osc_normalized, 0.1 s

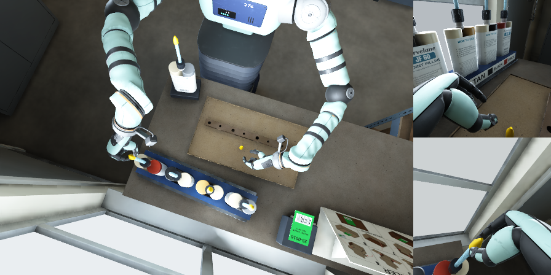R 702 -142 387, 16 24 -96, 70 -71 -7, 4, tips 14 28 104, 14 50 106, 5 38 53. L 546 203 103, -33 -57 -75, -87 49 1, 15, tips 13 -20 104, 13 -58 105, 6 -37 62. Base. Camera 721 90 1061, -20 -7 -98, -31 95 0

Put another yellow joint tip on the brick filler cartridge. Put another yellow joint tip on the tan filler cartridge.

[0.000, 0.000, 0.000, 0.000, 0.000, 0.000, 1.00, 0.000, 0.000, 0.000, 0.000, 0.000, 0.000, 0.000, 0.000, 0.000, -0.034, -0.013, -0.078, -0.007, -0.007, -0.027, 0.64, 0.000, 0.000, 0.000, 0.000, 0.000, 0.000, 0.000, 0.000, 0.000, 0.000, 0.000, 0.000]
